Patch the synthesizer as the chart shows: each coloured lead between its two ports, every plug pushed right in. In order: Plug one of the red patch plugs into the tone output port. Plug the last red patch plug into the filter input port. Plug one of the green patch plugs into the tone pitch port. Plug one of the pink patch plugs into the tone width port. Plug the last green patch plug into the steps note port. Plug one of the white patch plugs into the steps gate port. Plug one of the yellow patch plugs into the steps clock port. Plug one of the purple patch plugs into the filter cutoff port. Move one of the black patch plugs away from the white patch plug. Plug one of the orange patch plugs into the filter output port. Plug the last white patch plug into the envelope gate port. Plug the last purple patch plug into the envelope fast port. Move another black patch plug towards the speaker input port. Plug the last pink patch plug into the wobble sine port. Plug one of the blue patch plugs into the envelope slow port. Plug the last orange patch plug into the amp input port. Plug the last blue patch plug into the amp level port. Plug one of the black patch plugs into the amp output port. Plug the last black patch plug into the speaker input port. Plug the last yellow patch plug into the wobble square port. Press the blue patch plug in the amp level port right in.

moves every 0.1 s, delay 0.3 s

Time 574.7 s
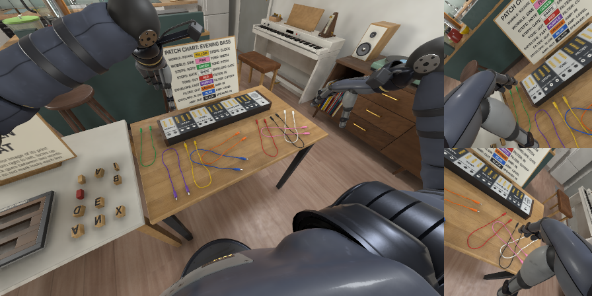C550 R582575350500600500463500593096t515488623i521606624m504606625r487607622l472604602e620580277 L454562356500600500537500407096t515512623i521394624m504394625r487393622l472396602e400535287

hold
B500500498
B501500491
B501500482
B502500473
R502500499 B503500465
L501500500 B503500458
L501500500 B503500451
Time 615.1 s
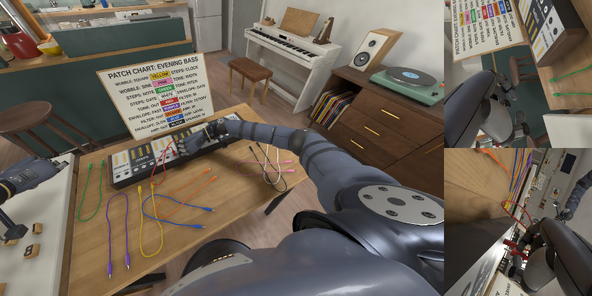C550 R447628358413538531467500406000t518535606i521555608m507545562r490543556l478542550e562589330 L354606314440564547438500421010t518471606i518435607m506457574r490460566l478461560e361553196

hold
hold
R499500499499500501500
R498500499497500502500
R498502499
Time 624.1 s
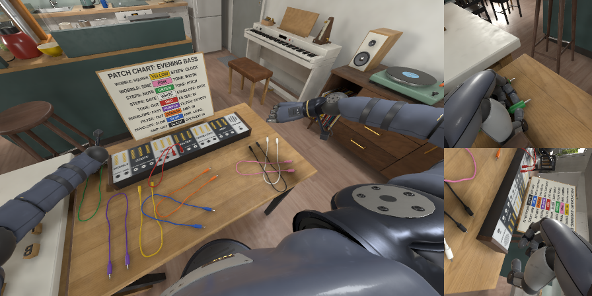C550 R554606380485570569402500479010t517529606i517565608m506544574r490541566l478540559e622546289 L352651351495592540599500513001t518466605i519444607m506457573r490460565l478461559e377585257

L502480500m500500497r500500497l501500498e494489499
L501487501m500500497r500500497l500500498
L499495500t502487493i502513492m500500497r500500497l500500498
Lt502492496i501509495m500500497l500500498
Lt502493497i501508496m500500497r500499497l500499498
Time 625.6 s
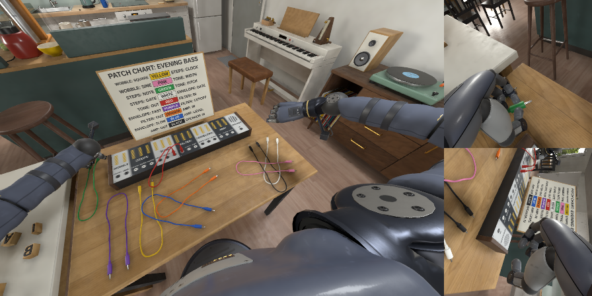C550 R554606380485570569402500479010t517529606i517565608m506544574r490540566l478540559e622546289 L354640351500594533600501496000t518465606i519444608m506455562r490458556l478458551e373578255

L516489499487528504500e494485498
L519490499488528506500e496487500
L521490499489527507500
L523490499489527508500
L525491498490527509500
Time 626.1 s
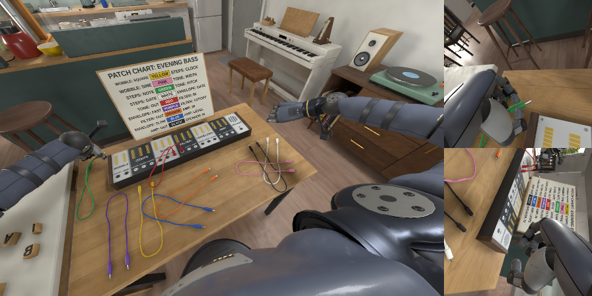C550 R554606380485570570402500479010t517529606i517565608m506544574r490541566l478540559e622546289 L362634350503600507585501447000t518465606i519444608m506455562r490457556l478458551e370571254

L527491498491527510500
L528491498493528511500
L530492499494528512500e499490503
L531493498495527513500
L533493498496527513500
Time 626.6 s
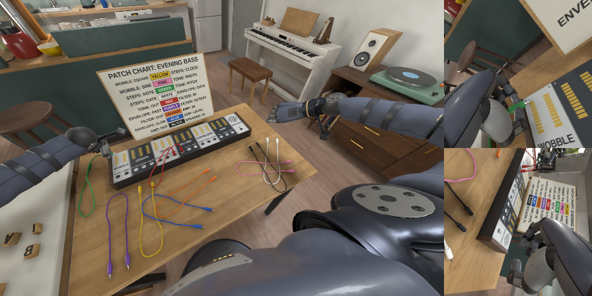C550 R554607380485570569402500479010t517529606i517565608m506544574r490541566l478540559e622546289 L376628348483598493546501411000t518465606i519444608m506455562r490457556l478458551e369567254

L533494497498527513500
L532495498499527513500
L532496498501527513500
L533496498502527512500e499495500
L532496497503527512500e499496499
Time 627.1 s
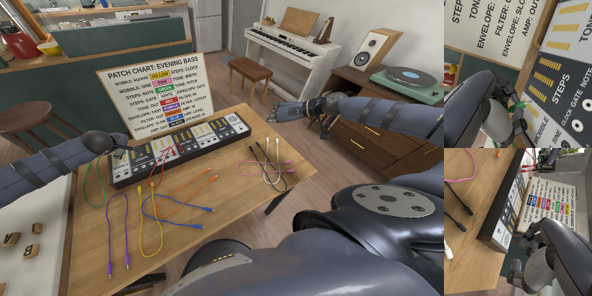C550 R554606380485570569402500479010t517529606i517565608m506544574r490541566l478540559e622546289 L392624347456590503495501400000t518465606i519444608m506455562r490457556l478458551e369563256

L531497498505528512500t502492496i502509494e499498498
L530499498506527512500e498499497
L528499498508527511500e498500496
L527500499509527510500t502490495i501511493
L526501499510527509500t501492496i500509494
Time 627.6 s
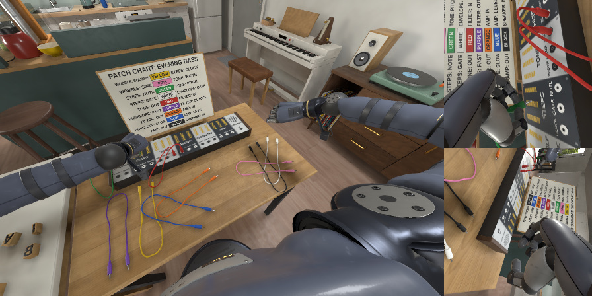C550 R554607380485570569402500479010t517529606i517565608m506544574r490541566l478540559e622546289 L410622347446576536445501416000t518465606i520444608m506455562r490457556l478458551e368562255

L524503499510528508500t502490495i501511493
L522504500511528507500t502488494i503512492
L520503502513527505500t502486493i503513491
L518505502513527504500t501483491i503516490
L515508503512525503500t501482490i504517489
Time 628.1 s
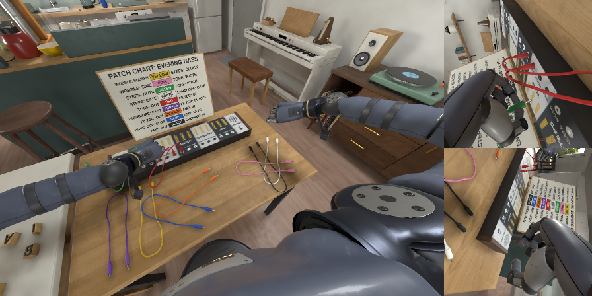C550 R554607380485570569402500479010t517529606i517565608m506544574r490541566l478540559e622546289 L425622349464557574410500456000t519465606i519445608m506455562r490457556l478458551e367565251

L513510505511522502500
L510512506507515501500i504518488
L507512506504508500500t501485492i503515491
L504507504502504500500t501490495i502511494m500499499l500499499
Lt501491496i502509495
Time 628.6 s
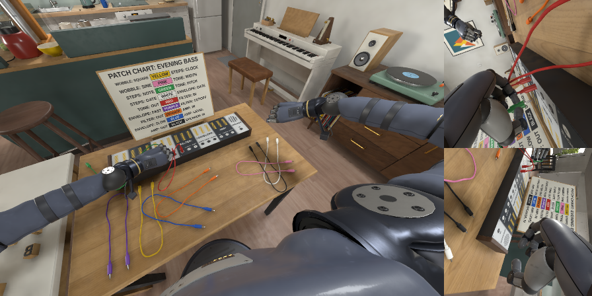C550 R554606380485570569402500479010t517529606i517565608m506544574r490541566l478540559e622546289 L434626351497538592400500496000t518465606i519445608m506455562r490457556l478458551e369579246

Lt501489495i501511493
Lt501491495i500510494m500500501
Li500510494l501501500
hold
Lt501490495
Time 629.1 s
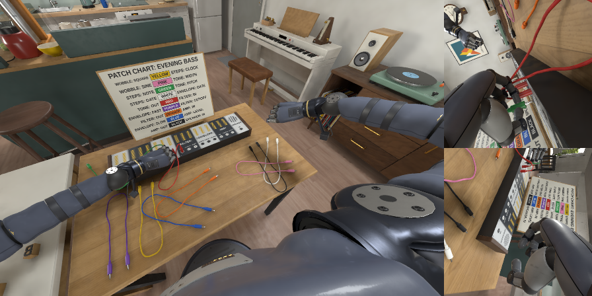C550 R554606380485570570402500479010t517529606i517565608m506544574r490541566l478540559e622546289 L435628352500537593400500500001t518465606i522445609m506454562r490457555l478457550e370582246

hold
hold
hold
hold
hold
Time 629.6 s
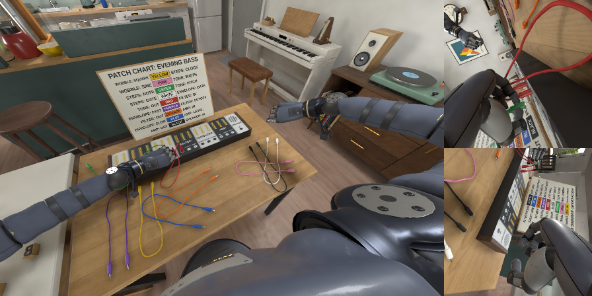C550 R554607380485570569402500479010t517529606i517565608m506544574r490541566l478540559e622546289 L435628352500537593400500500001t517465606i519445609m506454563r490457556l478458550e370582246

L499500500499499500500
L498500500
L498502500
L499504499
L500504499
L500504500
L500504500
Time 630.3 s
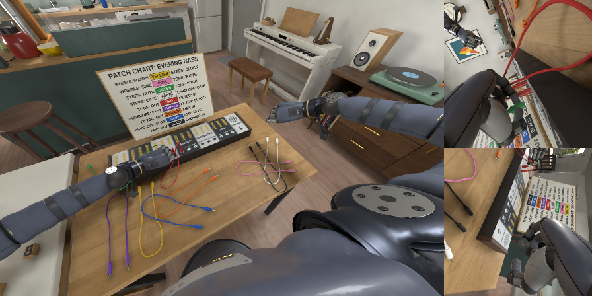C550 R554607380485570569402500479010t517529606i517565608m506544574r490540566l478540559e622546289 L434629352499538593400500499001t517465606i519445609m506454563r490457556l478458550e370582246

L500504500
L500503500
hold
Lt502489495i502510494
Lt502487494i503512493
